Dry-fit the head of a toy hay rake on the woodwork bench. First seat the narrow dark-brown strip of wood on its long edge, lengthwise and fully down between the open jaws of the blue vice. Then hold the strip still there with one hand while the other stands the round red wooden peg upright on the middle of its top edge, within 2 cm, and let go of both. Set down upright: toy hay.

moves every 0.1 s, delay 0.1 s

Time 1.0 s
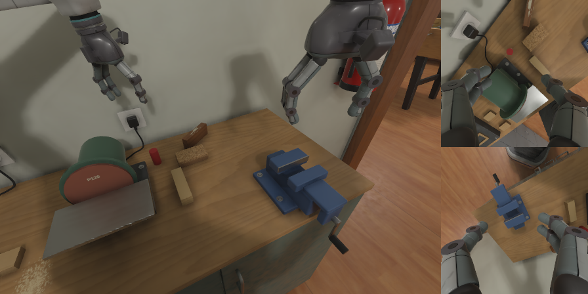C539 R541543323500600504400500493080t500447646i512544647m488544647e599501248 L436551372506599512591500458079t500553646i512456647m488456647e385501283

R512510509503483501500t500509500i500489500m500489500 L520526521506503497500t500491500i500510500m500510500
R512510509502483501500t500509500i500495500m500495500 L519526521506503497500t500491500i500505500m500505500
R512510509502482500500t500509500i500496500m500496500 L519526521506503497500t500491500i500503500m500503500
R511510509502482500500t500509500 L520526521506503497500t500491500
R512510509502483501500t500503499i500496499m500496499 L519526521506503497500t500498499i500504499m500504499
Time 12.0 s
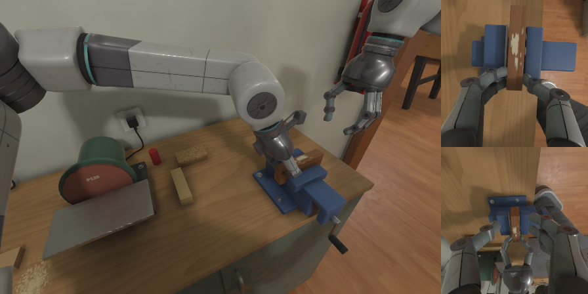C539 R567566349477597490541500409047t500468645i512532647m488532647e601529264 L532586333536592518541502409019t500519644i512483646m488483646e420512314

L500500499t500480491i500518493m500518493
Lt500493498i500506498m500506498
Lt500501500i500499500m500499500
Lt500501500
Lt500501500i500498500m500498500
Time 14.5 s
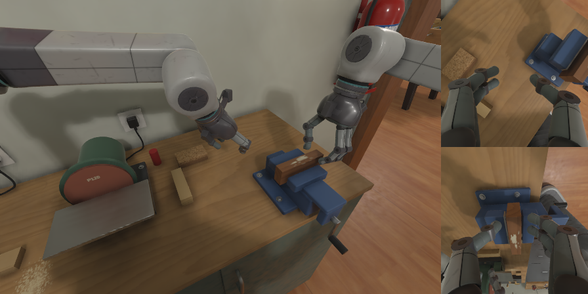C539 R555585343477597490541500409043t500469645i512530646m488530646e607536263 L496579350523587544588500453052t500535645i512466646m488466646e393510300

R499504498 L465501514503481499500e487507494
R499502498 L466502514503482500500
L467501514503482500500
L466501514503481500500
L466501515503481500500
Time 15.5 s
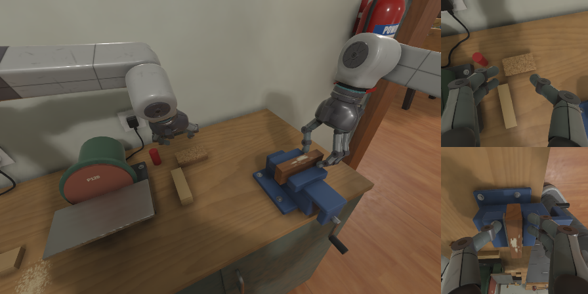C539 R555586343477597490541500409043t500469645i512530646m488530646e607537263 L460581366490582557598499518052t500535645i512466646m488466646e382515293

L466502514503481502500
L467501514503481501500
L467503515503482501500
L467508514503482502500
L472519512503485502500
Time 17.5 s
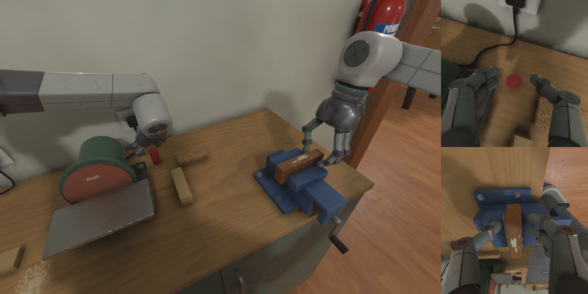C539 R555586343477597490541500409043t500469645i512530646m488530646e607537263 L432598378460577550578500563052t500535645i512466646m488466646e384518298

Rt500504500i500496500m500496500 L500501498t500495500i500505500m500505500
R501498498500501501500t500508498i500495499m500495499 L500505498
Rt500501500i500499500m500499500 L501511497t500495500
R501499499t500504500i500498500m500498500 L502514497t500499500i500501500m500501500
R501499499t500512497i500490498m500490498 L501513497t500493498i500505499m500505499
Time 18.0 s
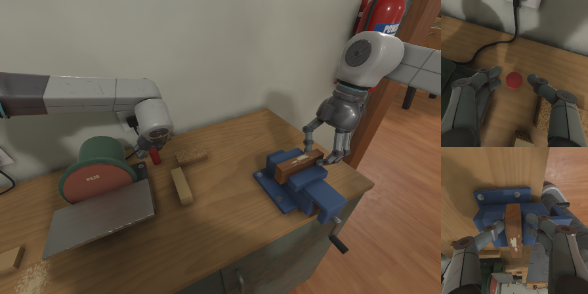C539 R555585343476596490540500408036t500473645i512526646m488526646e608537263 L432602378460577550578500563043t500530645i512471646m488470646e385519299

Rt500501500i500499500m500499500 L501510498t500499500i500502500m500502500
Rt500497501i500501501m500501501 L500507498t500496500i500503500m500503500
Rt500493502 L500503498t500502501i500499501m500500501
hold
Li500499500
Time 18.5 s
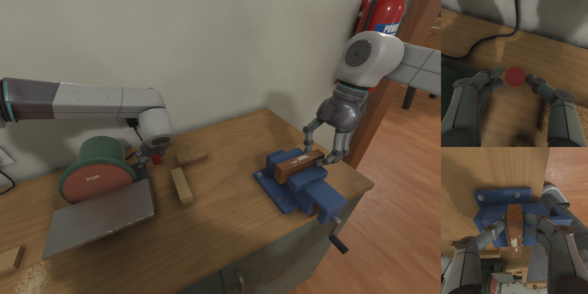C539 R555586343476596490540500408034t500474645i512525647m488525647e608537263 L432607378460577550578500563038t500528645i512473647m488472647e386520300

Rt500503500i500497500m500497500 L501498499t500497500i500503500m500503500
Rt500505500i500495500m500495500 Lt500495500i500506500m500505500
Ri500495500m500495500 Li500505500m500505500
Rt500505500i500495500m500495500 Lt500495500i500505500m500505500
Rt500505500i500495500m500495500 Lt500495500i500505500m500505500
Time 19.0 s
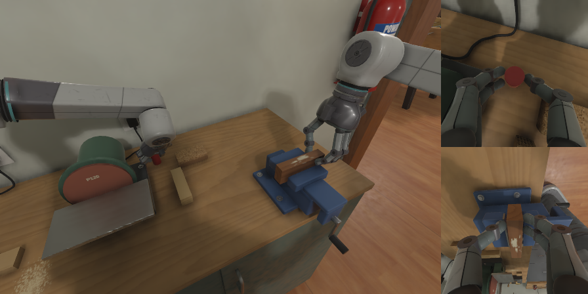C539 R555586343476596490540500408024t500479645i512520647m488520647e608537263 L433607378460577550578500563029t500523645i512478647m488477647e386520301

Rt500507498i500495498m500495498 Lt500499500i500501500m500501500
Rt500516493i500488495m500488495 Lt500492497i500506498m500506498
Rt500523489i500482493m500482493 Lt500483493i500513495m500513495
Rt500520491i500484494m500484494 Lt500477490i500518493m500518493
Rt500521491i500483494m500483494 L500495498t500479491
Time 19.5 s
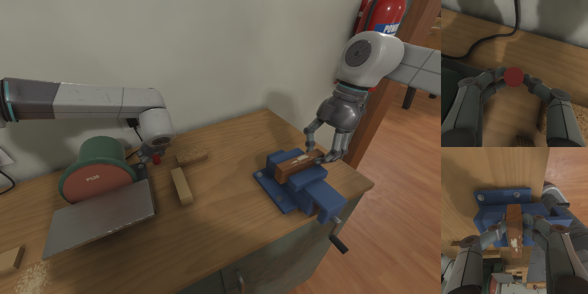C539 R555586343476597490540500408019t500482645i512518646m488518646e608537263 L433607378460577550578500563022t500520644i512480646m488480646e386520301

L500491498t500479491i500518494m500518494
R500499498 L501483498
R500500498 L503475498500501500500
R501500498 L515470493500506500500t500480491i500517494m500517494
L528468488501511500500e503491497
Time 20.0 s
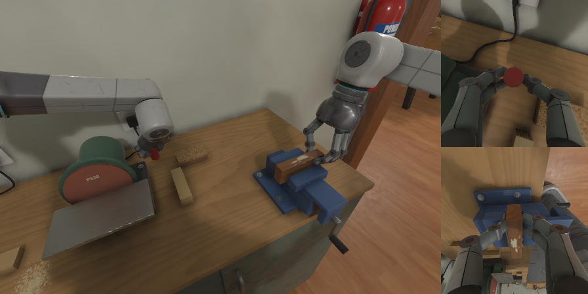C539 R555586343476596490540500408019t500482645i512518646m488518646e608537263 L435598377462577551580500560022t500519644i512481646m488480646e385517298

L538470484501515501500t500481492i500516494m500516494e505489498
L543473482500518501500e508489500
Rt500520491i500484494m500484494 L546475481500519500500t500482492
L546475481500519499500i500515494
L546475481500519500500
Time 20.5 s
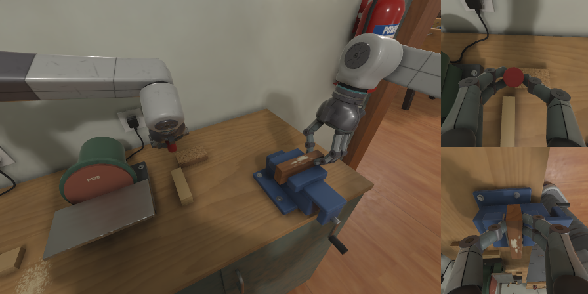C539 R555586343476596490540500408019t500482645i512518646m488518646e608537263 L456586370477576561594500535022t500519644i512481646m488480646e387513297

L546474481500519500500
L546475481500519500500e512491502
Re497499502 L546475482500519500500e512492503
L545477482500519500500e513492504
L544479482500519499500
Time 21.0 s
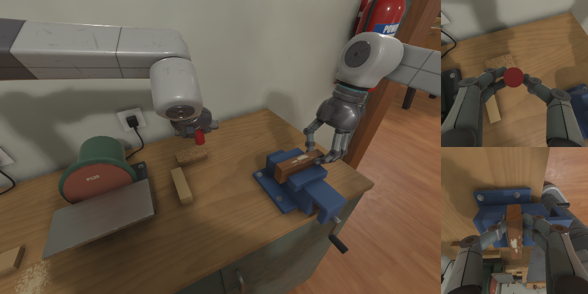C539 R555586343476597489540500408019t500482645i512518646m488518646e607537263 L481573360499576565600500500022t500519644i512481646m488480646e393506296

L543484481499519499500
L545487481500520500500
L543492482500519500500
L543495481500519500500e517500511
L542497481500519499500
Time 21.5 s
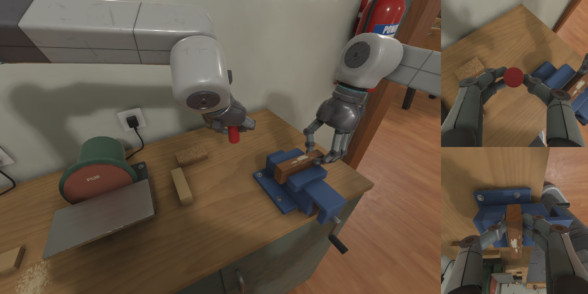C539 R555586343476596490540500408019t500482645i512518646m488518646e607536263 L507567350524577560593501462022t500519644i512481646m488480646e403502300

L541498481500519499500
L541498481500519499500e520504513
L541499481500519500500e519514520
L541499482500518500500e521516521
L540501484500518499500
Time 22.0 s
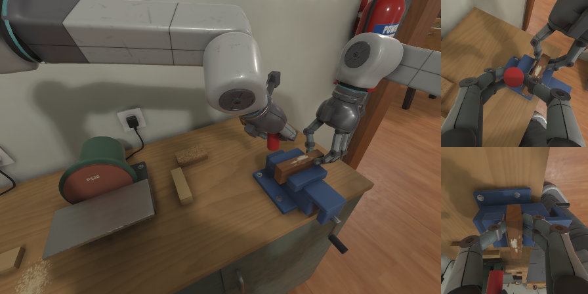C539 R555586343476596490540500408019t500482645i512518646m488518646e607536263 L531567340543577547574500433022t500519644i512481646m488480646e413505307

L534503490500513499500
L526506495500508500500e520512514
L516505498e512516514
L507504500500501499500e506515511
hold
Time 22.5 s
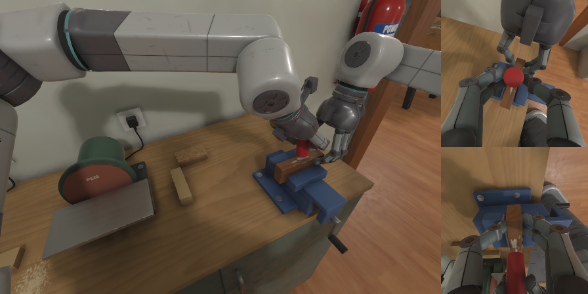C539 R555586343476596490540500408019t500482645i512518646m488518646e607536263 L543570337549577541564500423022t500519644i512481646m488480646e421511313

hold
hold
hold
hold
hold
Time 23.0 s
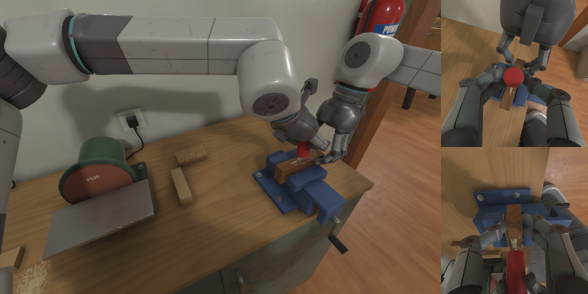C539 R555586343476596490540500408019t500482645i512518646m488518646e607536263 L543570337550576541564499423022t500519644i512481646m488480646e421511313

hold
L500499499
hold
hold
L499499499
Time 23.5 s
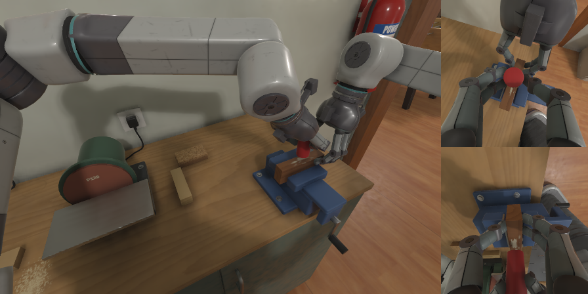C539 R555586343476596490540500408019t500482645i512518646m488518646e607536263 L543570337550576541564499423022t500519644i512481646m488480646e421511313

hold
L500499499500501501500
L501501499500501502500e504509506
L502504499499500503500e506517511
L502506499498500503500e507524514
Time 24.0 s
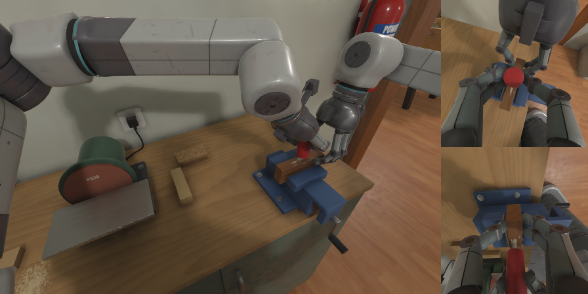C539 R555586343476596490540500408019t500482645i512518646m488518646e607536263 L543571338548578540563500423022t500519644i512481646m488480646e422514315

L501506499499500503500e506521512
L500505499e504513507
L500502499e502508504
L500502499e502504502
L500500499e502502501
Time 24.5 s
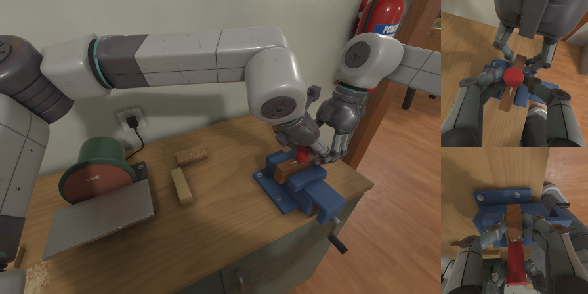C539 R555586343476596490540500408019t500481645i512518646m488518646e607536263 L544574338546580539563501422022t500519644i512481646m488480646e423520318

hold
hold
hold
Lt500486495i500512496m500513496
Lt500495499i500504499m500504499
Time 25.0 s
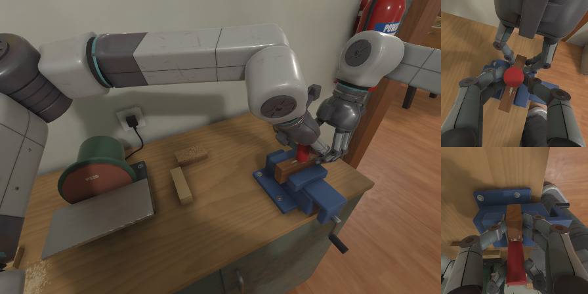C539 R555586343476596490540500408019t500481645i512518646m488518646e607536262 L543573337546580539563501423022t500519644i512481646m488480646e423519318

Lt500501500i500499500m500499500
Lt500501500i500499500
Lt500501500i500498500m500498500
Lt500502500i500498500m500498500
Lt500504500i500496500m500496500
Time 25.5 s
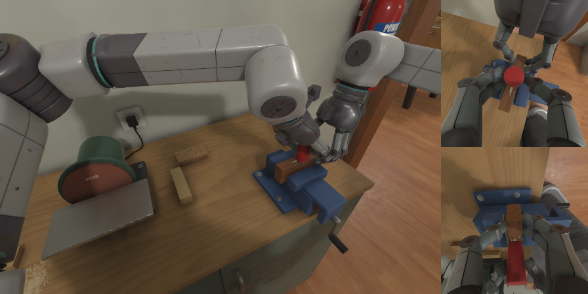C539 R555586343476596490540500408019t500481645i512518646m488518646e607536262 L543574337546580539563501423027t500522645i512478646m488478646e423520318

hold
Li500497500
Lt500502500m500498500
Rt500515494i500488496m500488496 L499498499t500503500i500497500m500497500
Rt500505498i500496499m500496499 L498496498t500509500i500492500m500492500
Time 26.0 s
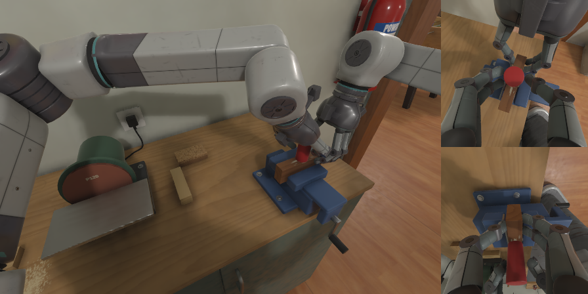C539 R555586343476596490540500408019t500481645i512518646m488518646e607536262 L543574337546580539563501423036t500527645i512474647m488474646e423520318

Rt500499500i500501500m500501500 L497493497t500513500i500487500m500487500
Rt500499500 L495487495t500513500i500487500m500488500
Rt500499500i500502500m500502500 L493483493
R500498499t500498500i500502500m500502500 L490481492i500496500m500496500
R500496499i500502500m500502500 L487480491
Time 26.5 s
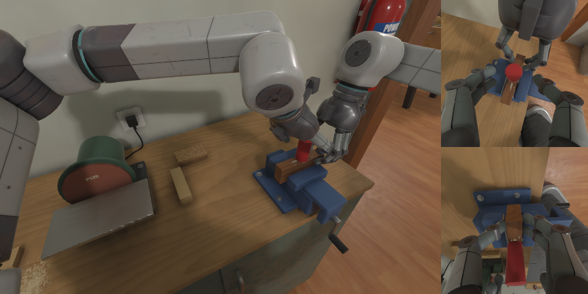C540 R555586343476596490540500408025t500478645i512520646m488520646e607536262 L540567335546580539563501423064t500541645i512460647m488461646e419517316

R501492499t500492500i500508500m500508500 L485481491e487500497
R502487500t500487500i500513500m500513500 L483483491
R507477502 L483484491
R513470505m500508500 L482485491
R521465508 L482484492
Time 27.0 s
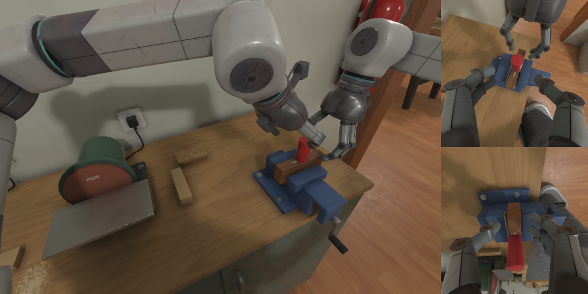C539 R558577344476596490540500408050t500466645i512533646m488533646e606533263 L532559331546579539563501423064t500542645i512460647m488460646e411516313

R525467510 L482484491
R525469510i500501500 L484485491
R522473508 L486487492
R517479506 L489490494
R511486503 L493494496
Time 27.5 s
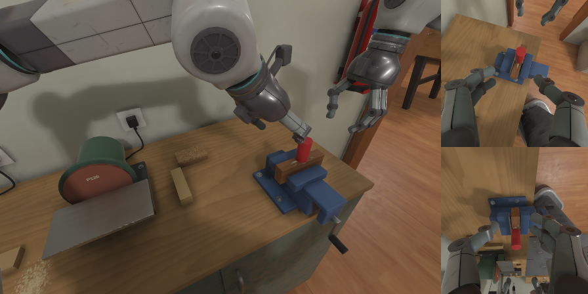C539 R570562350475596490540500408052t500465645i512534646m488534646e600528265 L523552327546580539563501423065t500542645i512460647m488460646e403515309

R505494500 L497497497
hold
hold
hold
L500498499
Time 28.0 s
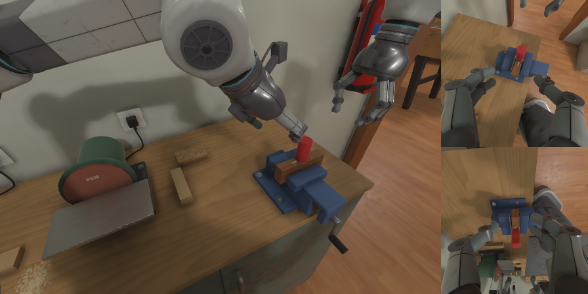C539 R572561350476596490540500408052t500465645i512534646m488534646e599528265 L523552327546580539563501423064t500542645i512460647m488460646e402515309

hold
hold
hold
hold
hold
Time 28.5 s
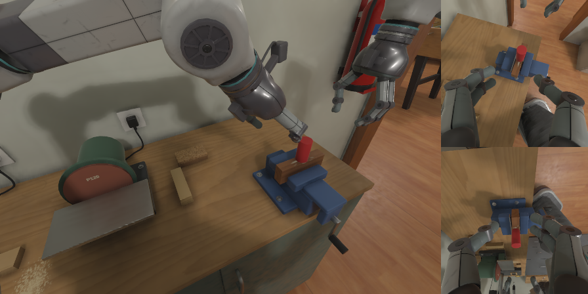C539 R572561350476596490540500408052t500465645i512534646m488534646e599528265 L523552327546580539563501423065t500542645i512460647m488460646e402515309

hold
hold
hold
hold
hold
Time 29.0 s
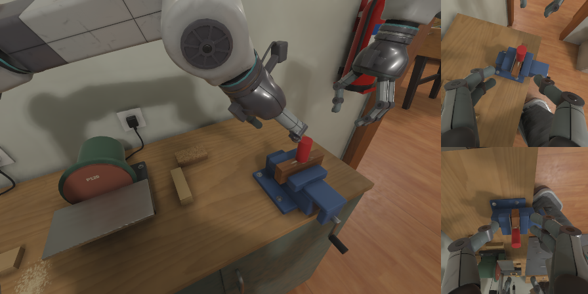C539 R572561350476596490540500408052t500465645i512534646m488534646e599528265 L523552327546580539563501423065t500542645i512460647m488460646e402515309

hold
hold
hold
hold
hold
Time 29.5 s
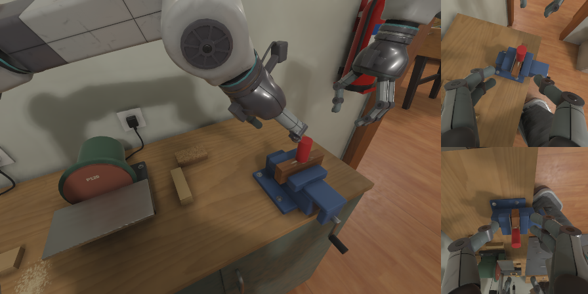C539 R572561350476596490540500408052t500465645i512534646m488534646e599528265 L523552327546580539563501423065t500542645i512460647m488460646e402515309

done
